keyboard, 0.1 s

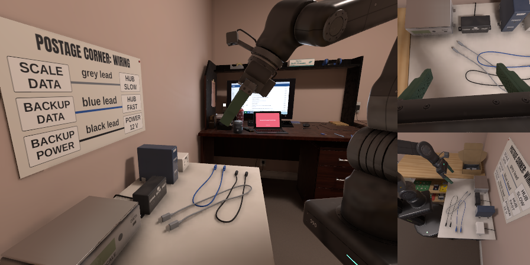R 67 55 447, -54 84 10, 18 0 98, 110. Camera 334, 0 21 98, 100 2 0

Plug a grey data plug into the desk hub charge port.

> f8
